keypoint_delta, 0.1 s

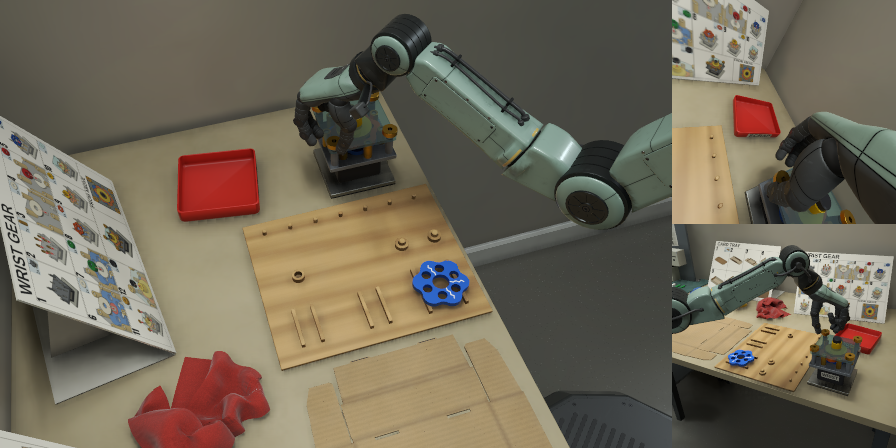R -31 823 869, 0 100 0, -84 0 54, 36, tips 20 27 149, 31 81 150, 8 82 150, -13 48 80. Base. Camera 1786, -1 77 63, 100 2 0

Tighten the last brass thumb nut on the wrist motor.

R505501498493499504509499495t502509499i500499500m500500500r500501499 B500500500
